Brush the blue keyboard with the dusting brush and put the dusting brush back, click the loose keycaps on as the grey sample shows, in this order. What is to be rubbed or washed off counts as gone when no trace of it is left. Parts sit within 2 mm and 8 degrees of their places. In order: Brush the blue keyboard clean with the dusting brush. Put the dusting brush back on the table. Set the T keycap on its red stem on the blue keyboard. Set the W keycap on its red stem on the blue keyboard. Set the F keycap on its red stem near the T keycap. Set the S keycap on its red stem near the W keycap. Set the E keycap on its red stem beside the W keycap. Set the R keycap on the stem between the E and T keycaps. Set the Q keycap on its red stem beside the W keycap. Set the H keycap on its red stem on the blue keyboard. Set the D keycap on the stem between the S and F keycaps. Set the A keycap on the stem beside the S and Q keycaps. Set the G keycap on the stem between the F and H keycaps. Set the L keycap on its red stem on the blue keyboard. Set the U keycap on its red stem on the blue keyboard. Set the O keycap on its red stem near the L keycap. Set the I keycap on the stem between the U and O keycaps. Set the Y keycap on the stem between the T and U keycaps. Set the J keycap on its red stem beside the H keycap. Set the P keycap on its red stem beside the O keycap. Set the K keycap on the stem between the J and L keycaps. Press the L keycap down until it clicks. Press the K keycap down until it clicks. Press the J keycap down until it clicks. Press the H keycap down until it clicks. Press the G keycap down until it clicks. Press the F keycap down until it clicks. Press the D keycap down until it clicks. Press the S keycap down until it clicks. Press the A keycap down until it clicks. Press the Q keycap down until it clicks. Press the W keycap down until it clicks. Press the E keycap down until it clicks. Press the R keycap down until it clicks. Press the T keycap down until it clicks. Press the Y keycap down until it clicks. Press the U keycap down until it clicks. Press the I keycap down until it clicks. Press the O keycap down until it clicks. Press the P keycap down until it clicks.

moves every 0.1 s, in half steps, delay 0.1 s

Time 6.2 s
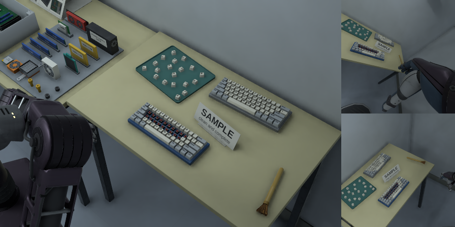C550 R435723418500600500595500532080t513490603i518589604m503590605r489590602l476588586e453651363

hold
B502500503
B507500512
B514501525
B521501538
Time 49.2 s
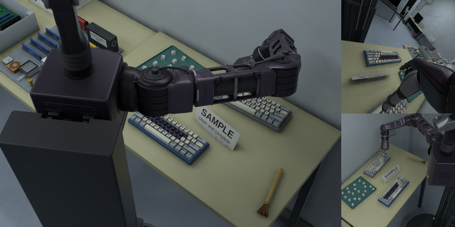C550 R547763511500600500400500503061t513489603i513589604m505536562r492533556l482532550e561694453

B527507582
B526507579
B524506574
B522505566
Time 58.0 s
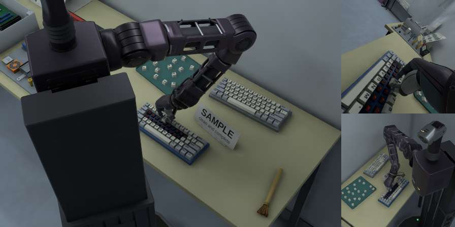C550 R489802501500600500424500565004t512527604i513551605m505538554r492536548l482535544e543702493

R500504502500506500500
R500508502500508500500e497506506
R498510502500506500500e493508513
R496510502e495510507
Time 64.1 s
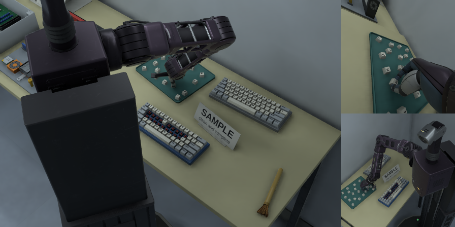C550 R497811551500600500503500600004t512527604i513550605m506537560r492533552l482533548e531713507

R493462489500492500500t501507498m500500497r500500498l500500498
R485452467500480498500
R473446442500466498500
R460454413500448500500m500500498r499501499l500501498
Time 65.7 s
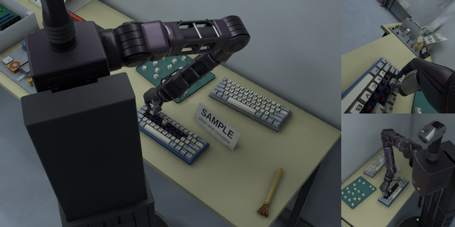C550 R479802509500600500424500565004t512527604i513550605m506538554r492535548l482535544e539706498

R498504502500506500500
R498508502500506500500
R498510500500504500500
R498510500
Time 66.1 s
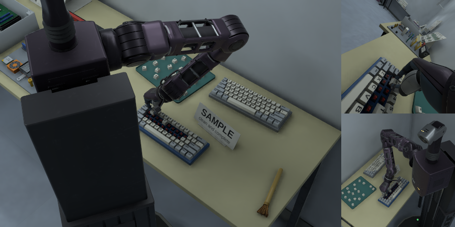C550 R479803510500600500426500568004t512527604i513550605m506538554r492535548l482535544e538707499

R498510500
R498508500
R498506500
hold
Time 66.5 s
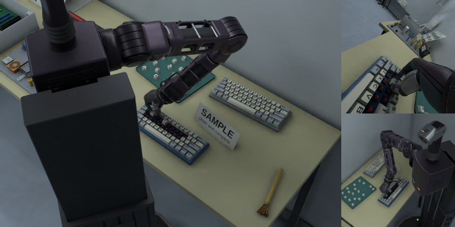C550 R479805510500600500427500568004t512527604i513550605m506538554r492535548l482535544e538709499

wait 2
Rt501503499i501496499
Rt500501500i500499500
Rt500498500i500502500
Rt500496500i500504500
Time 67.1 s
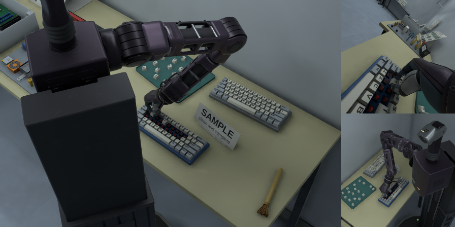C550 R479805510500600500427500568005t512526604i513551606m506538554r492535548l482535544e538709499

hold
Rt500498500i499503500m500500501r500500501l500500501
Rm500499504r500499504l500498502
Rm500500504r500500503l500499502
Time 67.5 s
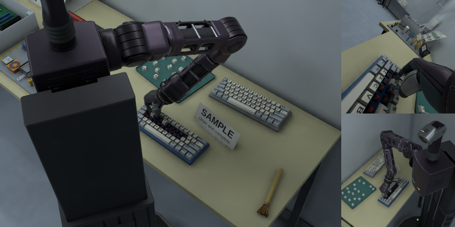C550 R479805510500600500427500568011t512523604i513555605m506538555r492535549l482535544e538709499

R498496500500502500500m499499505r500500503l501498503
R498490502m499500504r500500503
R499482514500506498500m500499503r500500502l501499502
R501472536500512498500m500500502r500500502
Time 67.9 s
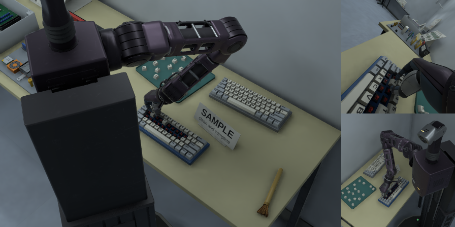C550 R479804510500600500427499569011t512523604i512556605m505537560r492534553l482532547e538708499

R504468566500524500500l500500501
R507470598500534500500l500500501
R511480621500544500500r500499501
R512490633500548500500l500500501
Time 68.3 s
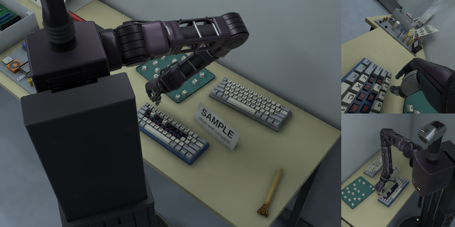C550 R480799522500600500438500578011t512523604i512556605m505536562r492534555l482532549e539705500

R513496639500550500500
R511498640500550500500l500501501e464514548
R511498638500550500500e459514552
R513498637502550498500e451514557
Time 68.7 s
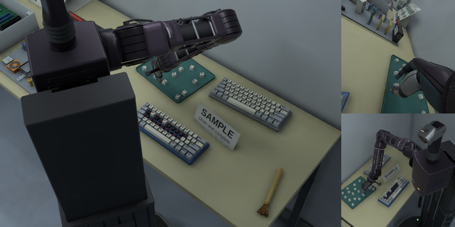C550 R483798552499600499471501596011t512523604i512556605m505536562r492534556l482533550e532707510

R513500637502550498500
R512504633502548498500
R511510619502542500500
R509516594502534500500
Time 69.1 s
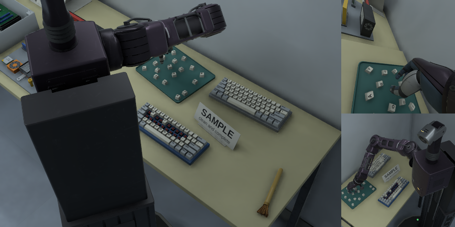C550 R486798579500600499504501600011t512523604i512556605m505536562r492534556l482533550e520711521

R506518560502524498500
R503516530
R501510508500504498500
R500504500
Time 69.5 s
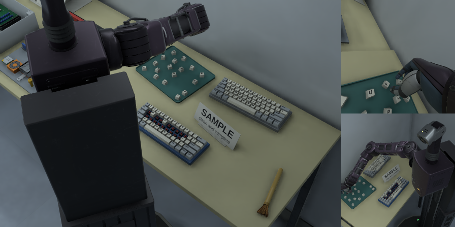C550 R487801591500600500518500598011t512523604i512556605m505536562r492534556l482533550e513714524

hold
hold
R496512498502498500500
R494526497
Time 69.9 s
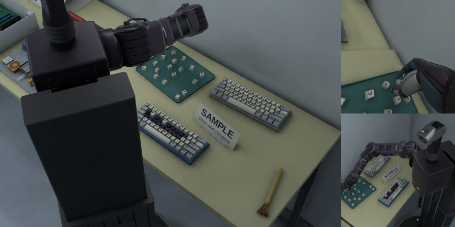C550 R487802591500600500518500598011t512523604i512556605m505536562r492534556l482533550e512715525

R494536497500496500500
R496536496
R496530498e478516504
R498520498
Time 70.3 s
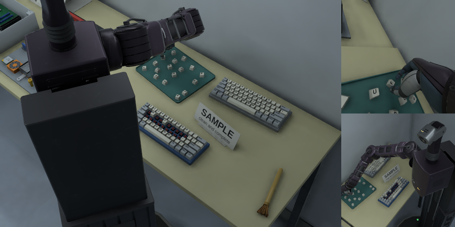C550 R486809591500600499516501599011t512523604i512556605m505536562r492534556l482533550e508720525

R498508500
hold
hold
hold
Rt500505500i501494500
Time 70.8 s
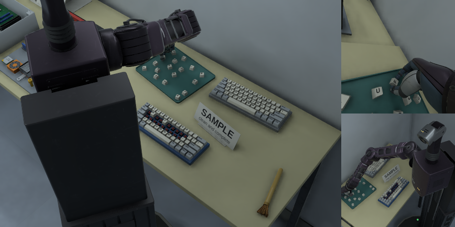C550 R486811591500600500516500599011t512523604i512556605m505536562r492534556l482533550e506720525

hold
hold
Rt500503499i500496499
Rt501507498i501492497m500500498r500500498l500500498
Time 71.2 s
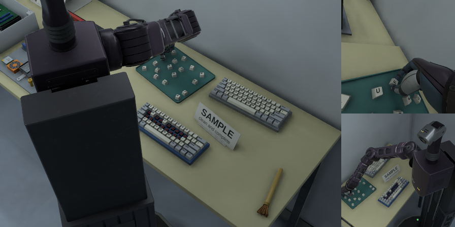C550 R486811591500600500516500599005t512526605i513552606m505536562r492534556l482533550e506720525

Rm500500497
R500496498t501507498r500500497l501500498
R500490498t501508498m500500497l501500498
R499478494500496500500r500500498
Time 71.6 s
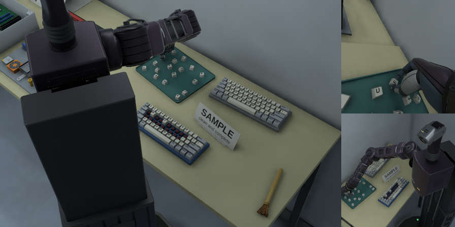C550 R486811591500600500516500599004t513527604i513550605m505537559r492533553l483533548e507720525

R497464488500488500500m500500497r500500498l500500498
R498454476500472500500
R498448460502448500500m500500498r500500498l500500498
R499454442500426500500
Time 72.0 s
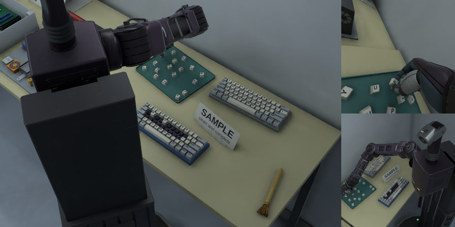C550 R486803587500600500498500600004t513527604i513550605m505537556r492533551l482533545e516713523

R497464430500412500500
R497478424500406500500
R497490424500402500500m500501499r500501499l500501499
R497498424498402500500
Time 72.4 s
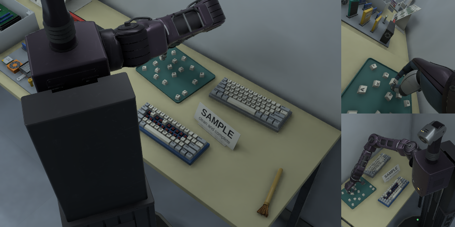C550 R486798575501600501447500585004t513527604i513550605m505537555r492533550l482533545e524705519

R497498424498402500500e492468517
R497498422498400500500e498486504
R499500420498402500500r499501499l500501500e502502498
R499502422498400500500e502512496
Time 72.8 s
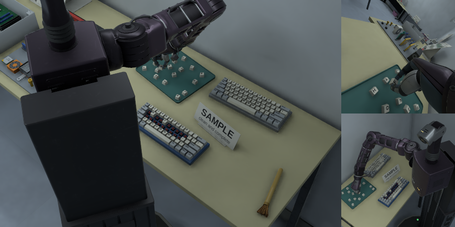C550 R485797558500600501403499525004t513527604i513550605m505538554r492534549l482534544e524699521

R497502422498400498500e501514494
R499500424498402498500e501518494
R499498422498402498500e500518496
R499500424498402498500e496516500
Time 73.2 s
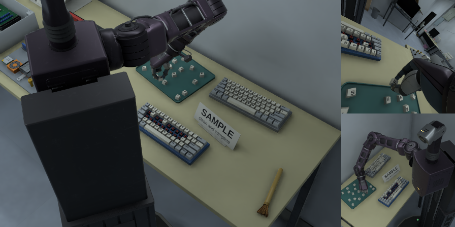C550 R485797543499600501409500460004t513527604i513550605m505538554r491535548l482535544e525701520

R497500424500402498500e487510511
R497500424498400498500e485508511
R497500424498400498500
R497502424498400498500e483510512
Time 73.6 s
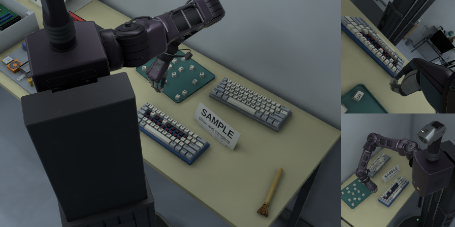C550 R484798528500600500453500412004t513527604i513550605m505538554r491535548l482535544e522703521

R497500422500400498500e483510512
R497500422500402498500e479510514
R495500424500402500500e468506523
R495502426500404500500
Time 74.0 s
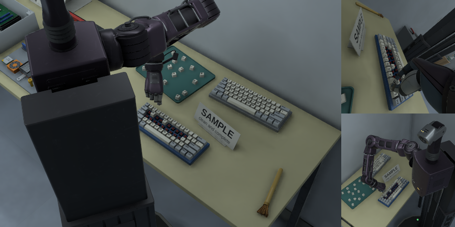C550 R484798513500600500519500402004t513527604i513550605m505538554r491535548l482535544e518704524

R495504428500406498500
R498508436500416498500
R497514448500434498500
R497516466500458500500
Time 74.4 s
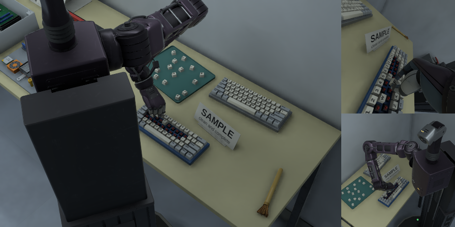C550 R484799501500600500569500428004t513527604i513550605m505538554r491535548l482535544e509709529

R498516482498480500500
R499510494
hold
hold
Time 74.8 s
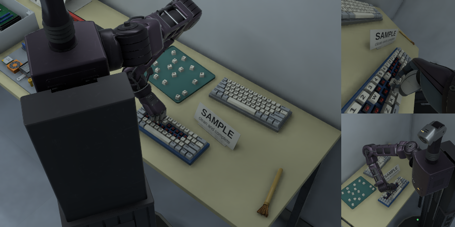C550 R484802499500600500576500435004t513527604i513550605m505538554r491535548l482535544e507711529

hold
R498502500
R498506500
R498510498
R498510498
R500510500502498500500
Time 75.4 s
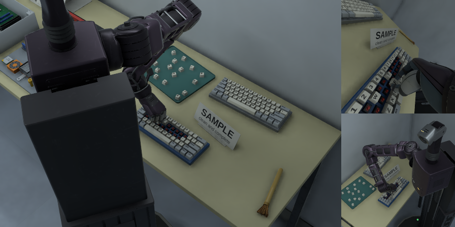C550 R484803499500600499575500434004t513527604i513550605m505538554r491535548l482535544e506713529

R500510500
R500510498
R498506498
hold
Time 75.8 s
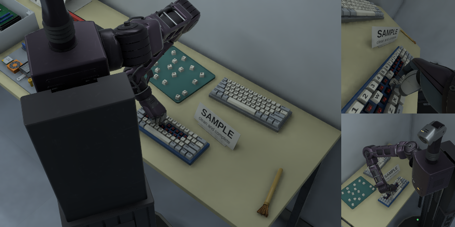C550 R484805499500600500576500435004t513527604i513550605m505538554r491535548l482535544e505714529

hold
hold
Rt500504499i501497499
Rt500499500i500499500
Rt500498500i500502500
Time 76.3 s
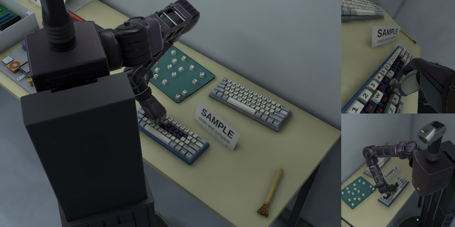C550 R484805499500600500576500435005t513527604i513551605m505538554r491535548l482535544e505714529

Rt500496500i499503500
hold
Ri500502500m500500502r500500501l500500501
Ri500502500m500501503r500500503
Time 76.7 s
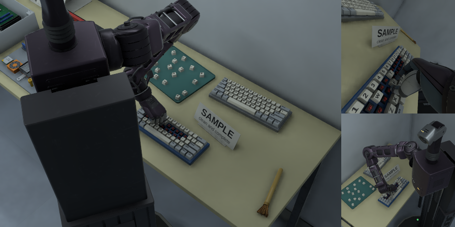C550 R484805499500600500576500435009t512523604i513554605m505538554r491535548l482535544e505714529

Rm500499505r500499503l501498503
R500498500m500500503r500500502l500499503
R500492500m500500502r501498503
R505480512m500500502l500500501
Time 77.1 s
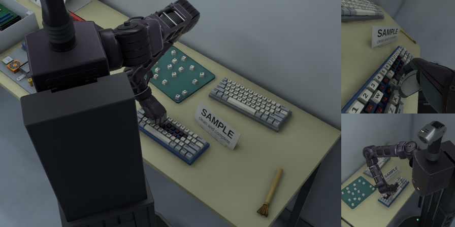C550 R484805499500600500576500435011t512523604i513556605m505537559r491534551l482534547e505714529

R513470529500496500500r500499502l500500501
R527466558500492500500r500501502l501499503e524452504
R540470587500488500500m500500501
R548482606500486498500m500500501l500500501
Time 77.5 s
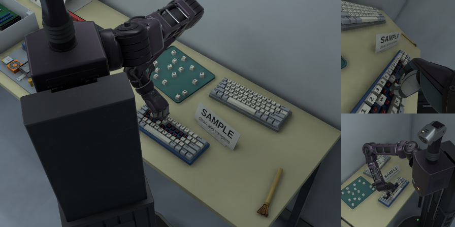C550 R487800505499600500578501437011t512523604i513556605m506537561r492533554l482533549e509708529

R553496614500484498500m500500501
R550508604500484498500
R540516585500488500500m500500501
R525518556502492500500
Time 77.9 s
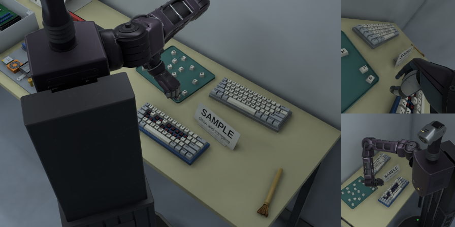C550 R497799526500600499583500445011t512523604i513556605m506537562r492534555l482533550e512702529

R513516529
R503510508
hold
hold
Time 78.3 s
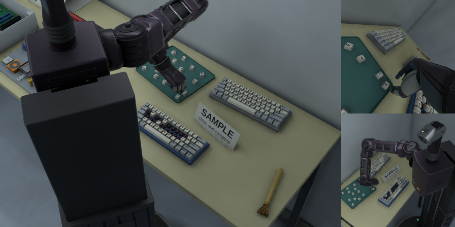C550 R500802534500600500585500448011t512523604i513556605m506537562r492534555l482533550e511703530

hold
R500506502500498500500
R500516504
R501526508
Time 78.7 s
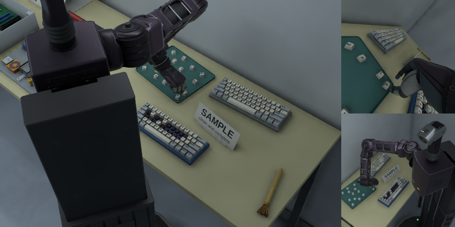C550 R501803534500600500586500449011t512523604i513556605m506537562r492534555l482533550e511703530

R499532508
R499530506e490528497
R498526500e497526492
R500518498
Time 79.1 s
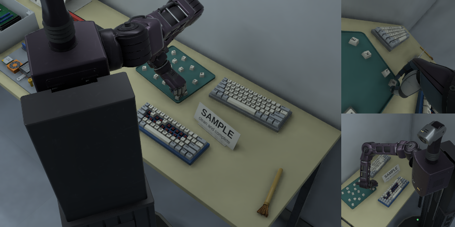C550 R501809536500600499586500449011t512523604i513556605m506537562r492534555l482533550e508708530

R500512498
hold
hold
hold
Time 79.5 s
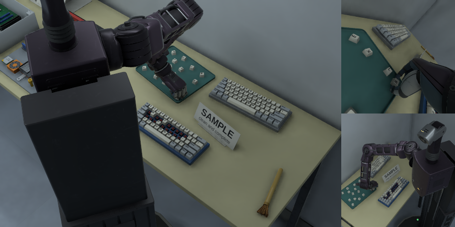C550 R501811536500600500586500449011t512523604i513556605m506537562r492534555l482533550e507711529

Rt500505500i500496500
hold
Ri500495500
Rt500502499i500497499
Rt501507498i501493498m500500498r500500498l501500499
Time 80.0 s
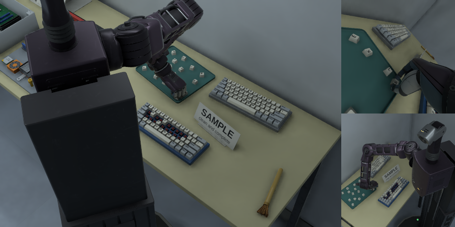C550 R501811536500600500586500449005t512526604i513552605m506537562r492534555l482533550e508711529

Rm500500497l501500498
Rr500500497
R498494498i501494498m500500497l500500498
R498486498r500500498l500500498
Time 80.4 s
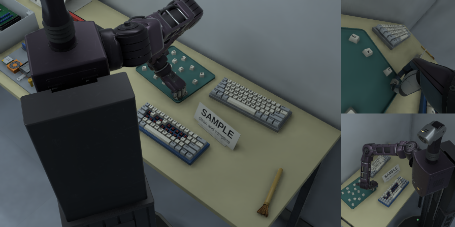C550 R501811536500600500586500449004t513527604i513551605m506537559r492534552l482533547e508710529

R495472494m500500497r500500498
R489462487500502500500
R475452468500506500500t501507498m500500497r499501498l500500498
R459450450500508500500
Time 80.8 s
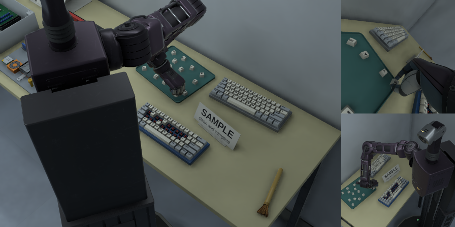C550 R499804533500600500585500447004t513527604i513551605m506537556r492534550l482533546e511706529

R441456425500512500500
R427470410500514500500
R423488403500516498500r500501499l500501499
R425502405498516498500e457532514
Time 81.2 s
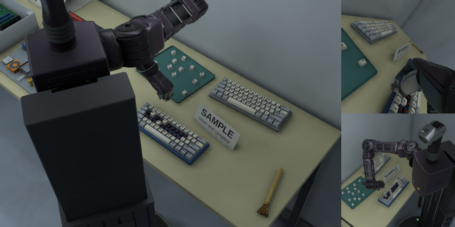C550 R486798517500600501580501440004t513528604i513551605m506537555r491535549l482534544e509706530

R438514421498512500500
R457518446498508502500
R475518470
R489514487
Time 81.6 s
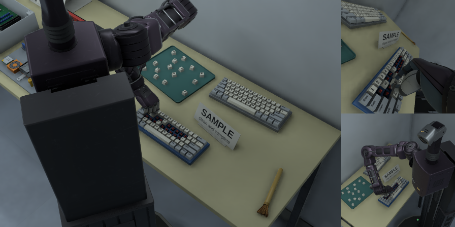C550 R477801506500600500576500435004t513528604i513551605m506537555r491535548l482534544e503712531

R498508496500502500500
R498502498
hold
hold
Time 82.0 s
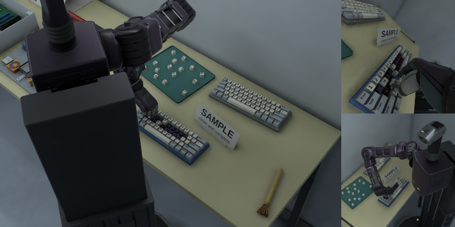C550 R476802505500600500576500435004t513528604i513551605m506537555r491535548l482534544e502713531

R500500500
R500504502
R500508502
R500510502
R500510500
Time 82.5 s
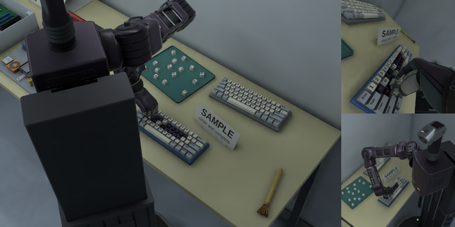C550 R476803506500600500576500435004t513528604i513551605m506537555r491535548l482534544e502713531

R500510498
R498508498
R498506498
hold
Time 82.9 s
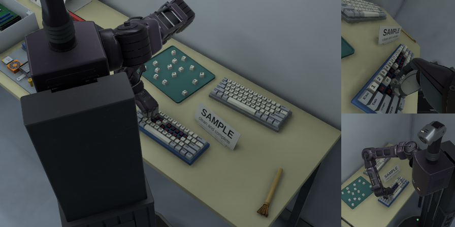C550 R477805506500600500576500435004t513528604i513551605m506537555r491535548l482534544e501715531

hold
hold
Rt500503499i501497499
Rt501500500i500499500
Rt500498500i500502500
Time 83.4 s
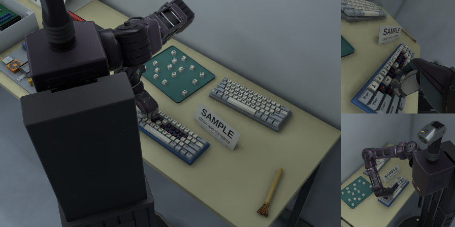C550 R477805506500600500576500435004t513527604i513551605m506537555r491535548l482534544e501715531

Rt500497500i500503500
hold
Rm500500501r500500501l500500501
R500496500500502500500t500499500i500501500m500501503
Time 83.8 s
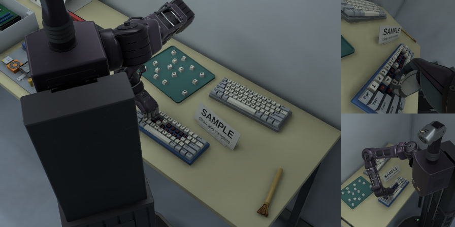C550 R477805506500600500576500435009t513524604i513554605m506537555r491535548l482534544e501715531

R500490500500504500500t500499500i499501500m500500505r500497503l501499504
R505482506500514500500i499501500m499501503r500497503
R511474513500530500500t500499500m500498504r500499505l500500503
R521472526500552500500m500499503l500500501
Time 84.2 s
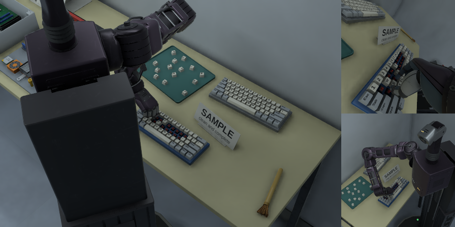C550 R477803506500600500571500430010t513523604i513556605m505538559r492533552l482533547e505712530

R530474537500574500500m500499503l500500501
R538480545500590500500l500500501
R540488546500596500500r500501501l500500501e569470459
R540494546500598500500
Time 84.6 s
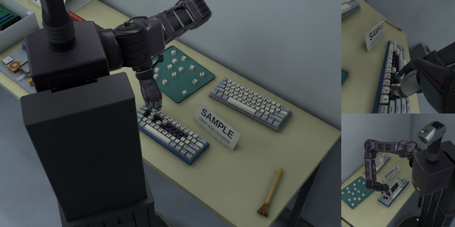C550 R484798514500600500527500404010t513523604i513556605m505536562r492533555l482534549e519706523

R539496549500598500500
R540498546500598500500
R541500548500598500500
R540500546500598500500
